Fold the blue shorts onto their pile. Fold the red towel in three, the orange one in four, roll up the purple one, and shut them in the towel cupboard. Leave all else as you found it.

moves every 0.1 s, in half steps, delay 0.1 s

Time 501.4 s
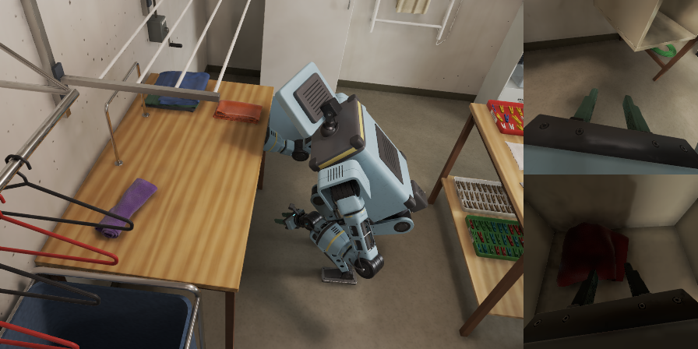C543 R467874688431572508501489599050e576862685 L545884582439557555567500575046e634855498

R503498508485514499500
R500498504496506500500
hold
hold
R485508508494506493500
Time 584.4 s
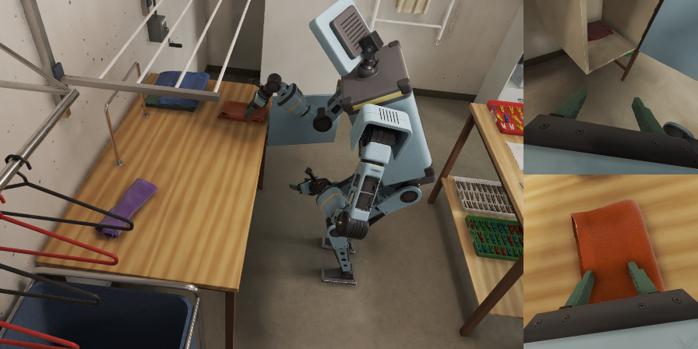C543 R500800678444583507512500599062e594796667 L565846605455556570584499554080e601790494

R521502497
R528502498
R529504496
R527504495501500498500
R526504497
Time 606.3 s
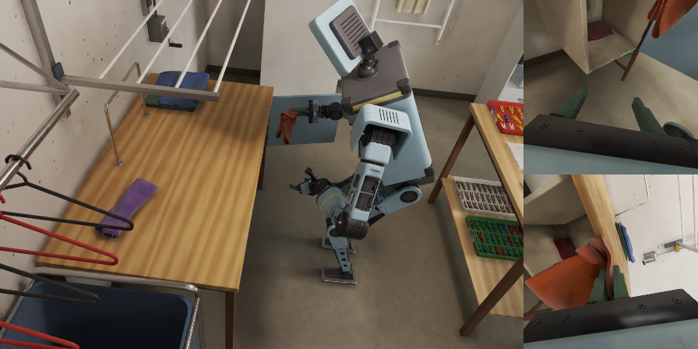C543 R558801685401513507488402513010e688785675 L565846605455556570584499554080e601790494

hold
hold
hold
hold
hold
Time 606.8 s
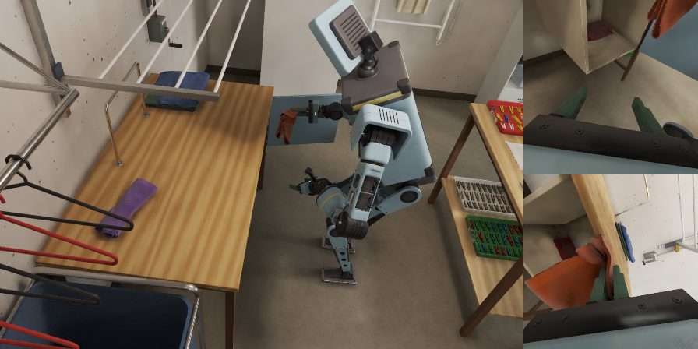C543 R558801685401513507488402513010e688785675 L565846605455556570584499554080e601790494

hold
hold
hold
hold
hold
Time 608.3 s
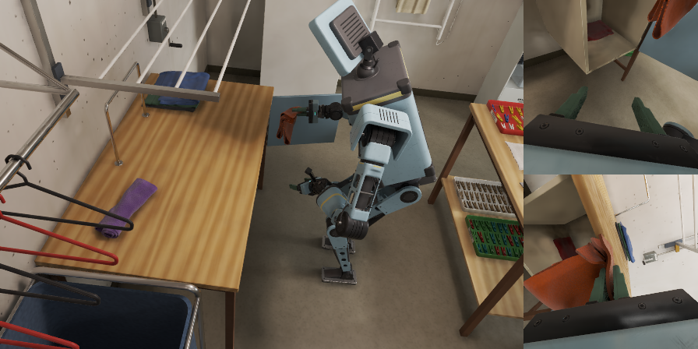C543 R558801685401513507488402513010e688785675 L565846605455556570584499554080e601790494

hold
Re500498509
hold
Re501496512
Re500496513
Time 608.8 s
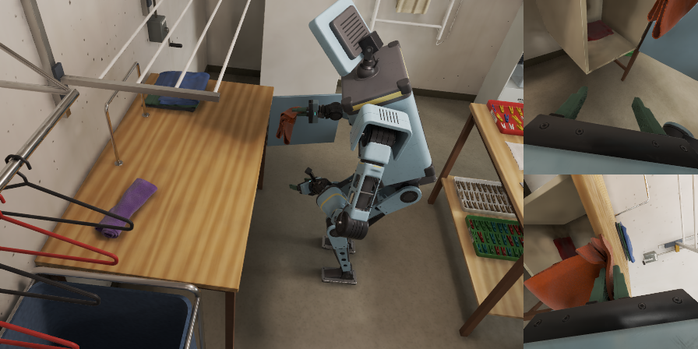C543 R558801685401513507488402513010e688785676 L565846605455556570584499554080e601790494

R499500502e500496513
R499500502499502502500e500498513
hold
hold
Re501494516
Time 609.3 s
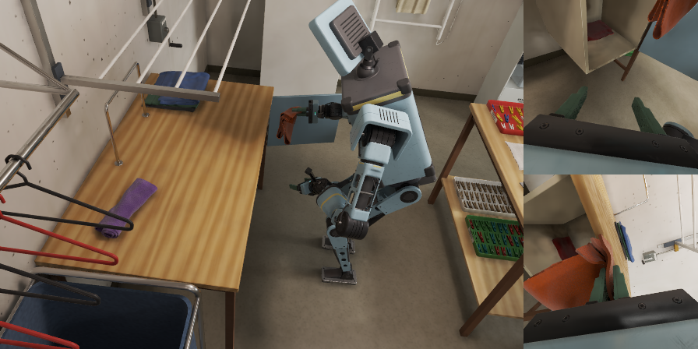C543 R558801685401513508488402513010e688784680 L565846605455556570584499554080e601790494

hold
Re501494522
hold
Re498494528
R500498500e497490534
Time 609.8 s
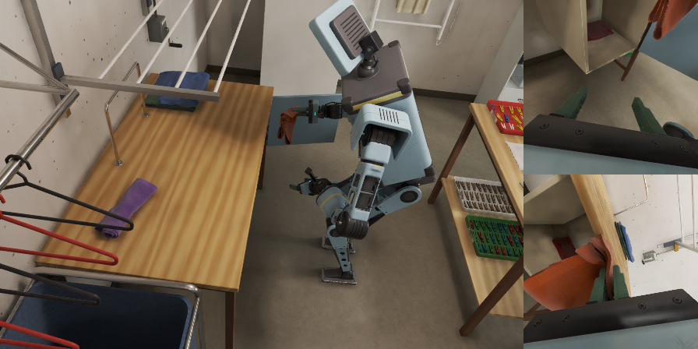C543 R558801685401513508488402513010e688783684 L565846605455556570584499554080e601790494

Re496490538
Re494488541
Re490486550
Re483482559
Re479480563
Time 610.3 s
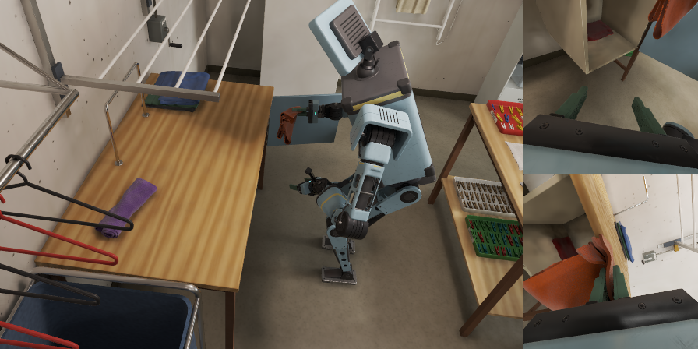C543 R558801685401513507488402513010e686780695 L565846605455556570584499554080e601790494

R498508504498512499500e483498527
R499520506496524498500e490524473
R502526505496532498500e498540439
R503526504496534498500
R504526506495534497500
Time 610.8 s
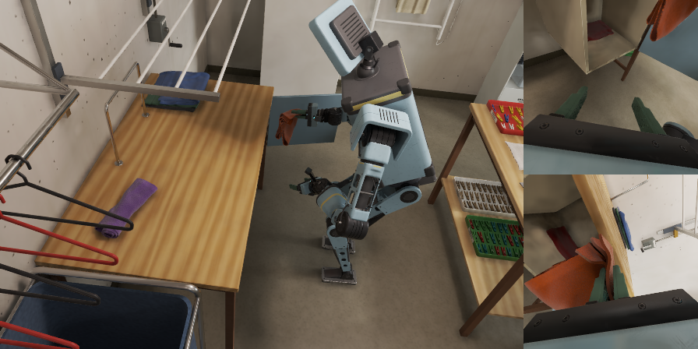C543 R558805686404514525490402517010e683782697 L565846605455556570584499554080e601790494

R504528506495532497500
R503528504495532497500
R502528505495534497500
R499526506494534499500
R496526509491534500500
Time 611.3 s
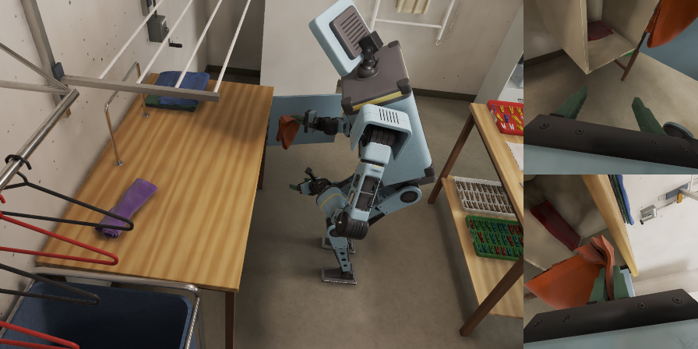C543 R559812688417518552494403523010e680791676 L565846605455556570584499554080e601790494

R493526510489534499500
R493526510489534499500
R493526510489534499500
R494524508489532499500e450518461
R496516505492522498500e463512485
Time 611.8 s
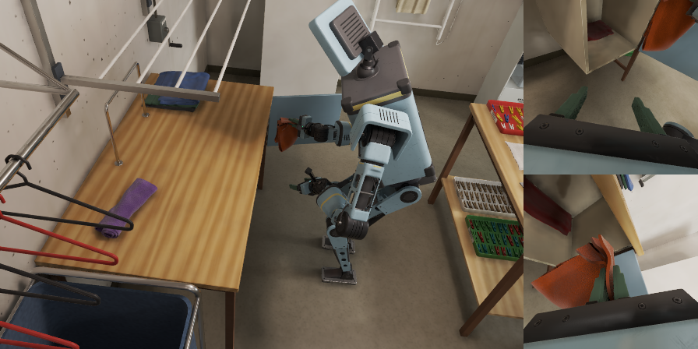C543 R557819690437524574502405532010e669798658 L565846605455556570584499554080e601790494

hold
R500502500499502502500
hold
hold
hold
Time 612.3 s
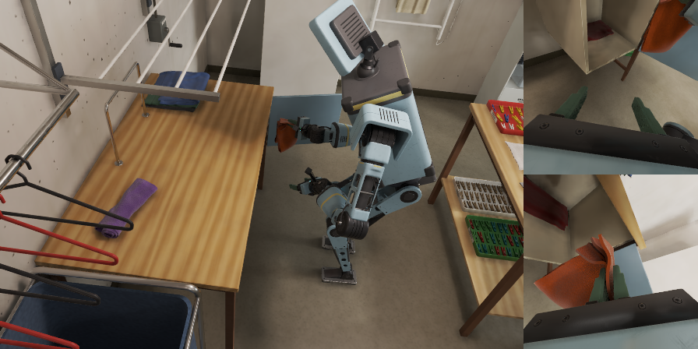C543 R556820691442525577505406534010e664800656 L565846605455556570584499554080e601790494

R500502500 L500502500
R502512501e503510499 L503514499498500499500e523520502
R503530499498500499500e503526499 L504530500e547542504
R503544499e501536498 L504544500e554554508
R500550500e499538502 L500550500e551554513
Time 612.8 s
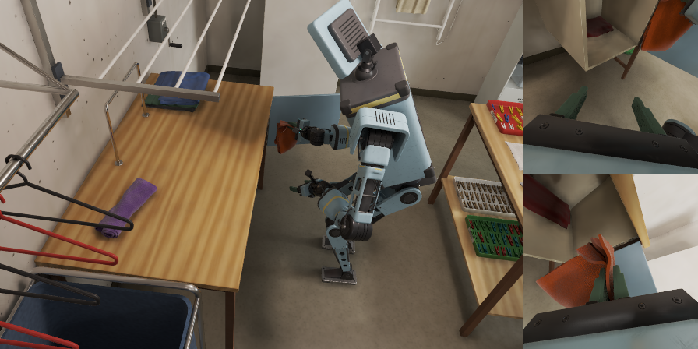C543 R557825691442526577504406534010e664802656 L566850605456557570584499554080e606795495

R500548500e497538501 L500550500e541550512
R500542500e498536499 L500542500e532546508
R500540500e498536499 L498540499e527544508
R499538502e497536501 L498540499e526542510
R497534501e497536501 L497536501e526542510
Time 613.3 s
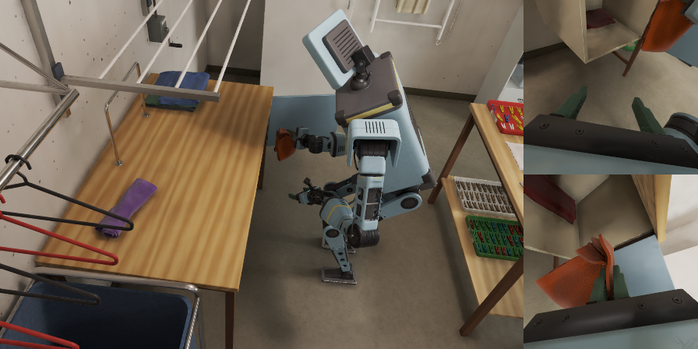C543 R557838691442526577504406534010e664812656 L566863605455556570584499554080e616808497

R497522501e499534497 L497522501e523538507
R498508499 Le518522504
R500498500501500503500
hold
R500504500 L500502500500500500500
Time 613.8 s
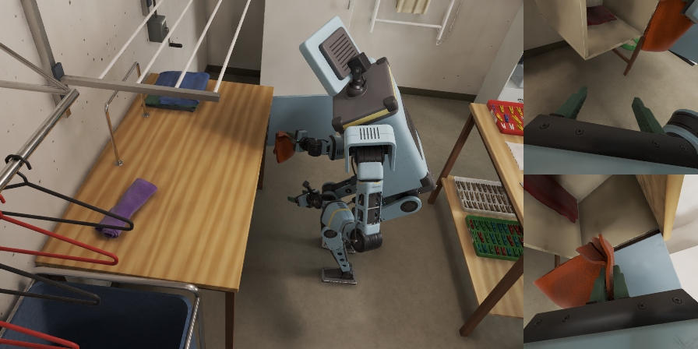C543 R556841691442525577505406534010e664819656 L565867605455556570584499554080e621815499

hold
hold
hold
hold
hold
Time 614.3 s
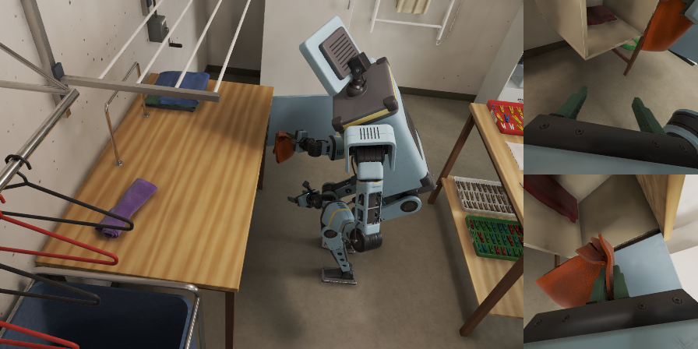C543 R556842691442525577504406534010e664819656 L565867605455556570584500554080e621815499

hold
hold
hold
hold
hold
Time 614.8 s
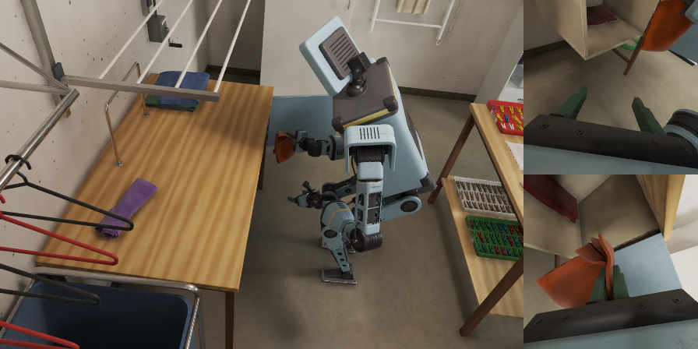C543 R556842691442525577504406534010e664819656 L565867605455556570584500554080e621815499

hold
hold
hold
hold
hold
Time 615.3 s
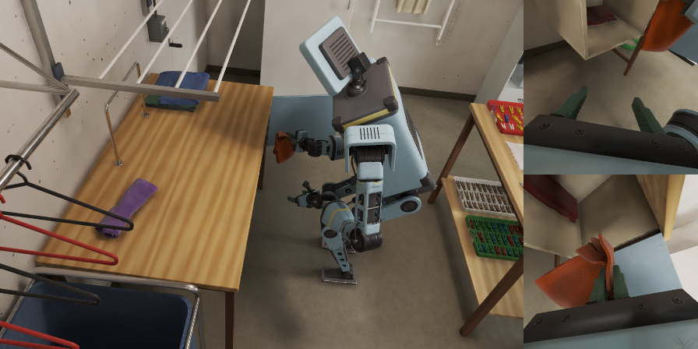C543 R556842691442525577504406534010e664819656 L565867605455556570584500554080e621815499

hold
hold
hold
R477500507
R452502513
R442502515498502499500
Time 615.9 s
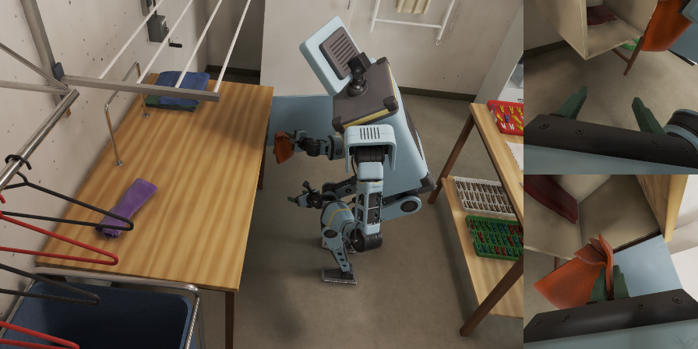C543 R553842692442525577505406534010e662819656 L565867605455556570584500554080e621815499

R443502513
R443502513
R443502513
R443502513
R442502515
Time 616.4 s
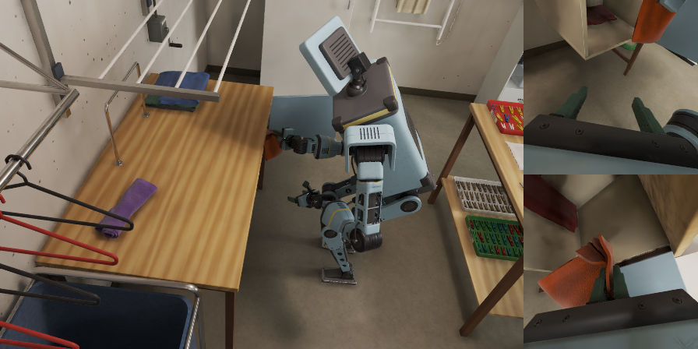C543 R537842696442525578504406534010e647824657 L565867605455556570584500554080e621815499

R444502516
R445502514
R445502514
R448500513
R468500507
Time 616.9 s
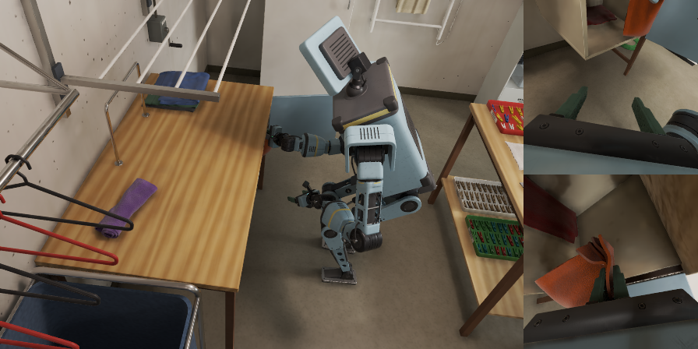C543 R522843700442525578504406534010e631826658 L565867605455556570584500554080e621815499

hold
R500500500 L502500501
hold
hold
R497500501
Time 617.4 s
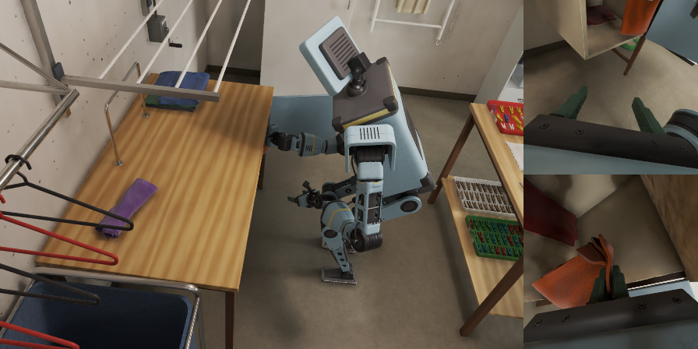C543 R519843700442525578504406534010e627826659 L565867605455556570584500554080e621815499

R481502507
R465502514
R457502517497500501500
R455502516
R455502516
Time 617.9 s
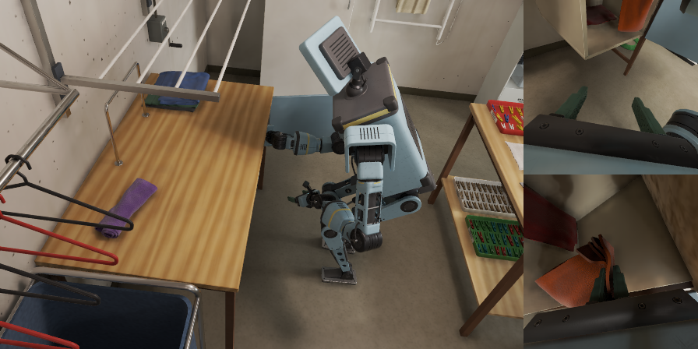C543 R511844703442526577504406534010e621826661 L565867605455556570584500554080e621815499

R457502515
R457502517
R457502517
R457504517
R460504514
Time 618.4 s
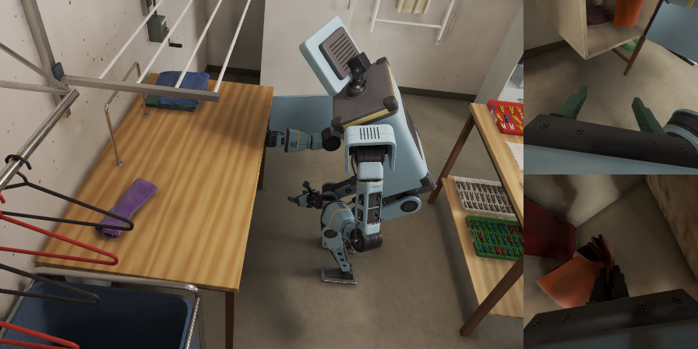C543 R499845708442526577504406534010e608823664 L565867605455556570584500554080e621815499

R475500510
R492500503
L500500500
hold
hold
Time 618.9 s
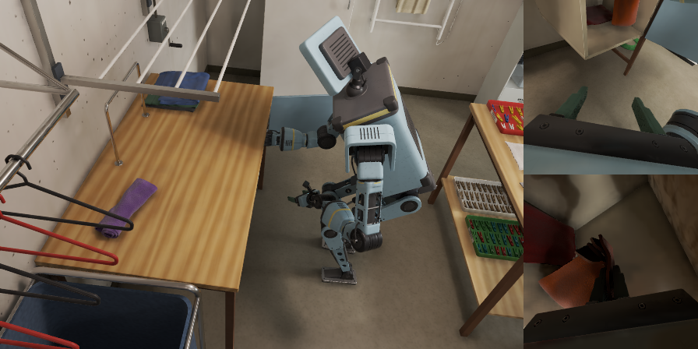C543 R495845710442526577504406534010e603822665 L565867605455556570584500554080e621815499

hold
hold
hold
hold
hold
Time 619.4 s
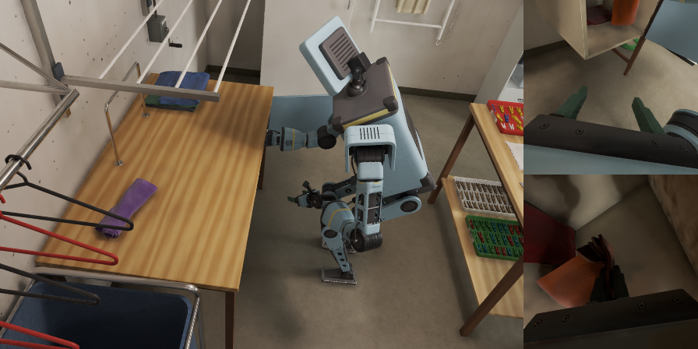C543 R495845710442526577504406534010e603822665 L565867605455556570584500554080e621815499

hold
hold
hold
hold
hold
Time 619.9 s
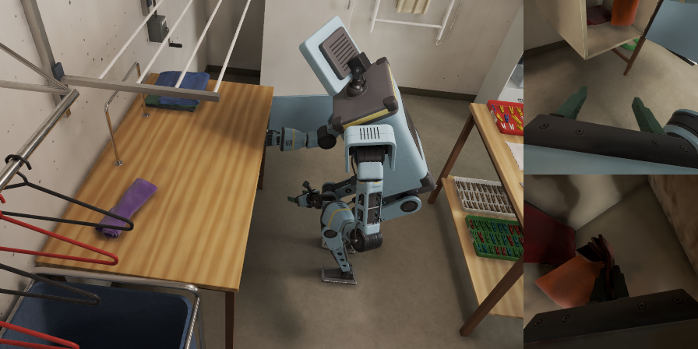C543 R495845709442526577504406534010e603822665 L565867605455556570584500554080e621815499

hold
hold
hold
hold
hold
